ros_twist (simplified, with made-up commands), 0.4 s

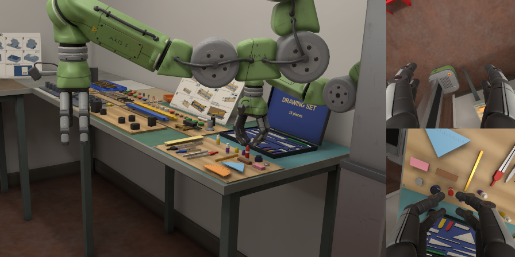R 483 -100 56, 0 0 -100, 90 43 0, 19, tips 19 -18 146, 18 18 147, -18 18 146, -18 -18 146. L 319 531 217, 0 0 -100, 92 -38 0, 126, tips 18 74 147, 18 -74 147, -18 -74 147, -18 74 147. Base. Camera -635 862 495, 80 -53 -26, -55 -84 3

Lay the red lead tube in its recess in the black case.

right_twist: {linear: {x: 0.001, y: 0.000, z: -0.038}, angular: {x: 0.00, y: 0.00, z: 0.00}}
right_gripper: {position: 0.018}
right_thumb: {thumb_x: 0.000, thumb_y: 0.000, thumb_z: 0.000}
right_index: {index_x: 0.000, index_y: 0.000, index_z: 0.000}
right_middle: {middle_x: 0.000, middle_y: 0.000, middle_z: 0.000}
right_ring: {ring_x: 0.000, ring_y: 0.000, ring_z: 0.000}
left_twist: {linear: {x: 0.000, y: 0.000, z: 0.000}, angular: {x: 0.00, y: 0.00, z: 0.00}}
left_gripper: {position: 0.126}
left_thumb: {thumb_x: 0.000, thumb_y: 0.000, thumb_z: 0.000}
left_index: {index_x: 0.000, index_y: 0.000, index_z: 0.000}
left_middle: {middle_x: 0.000, middle_y: 0.000, middle_z: 0.000}
left_ring: {ring_x: 0.000, ring_y: 0.000, ring_z: 0.000}
cmd_vel: {linear: {x: 0.000, y: 0.000}, angular: {z: 0.000}}
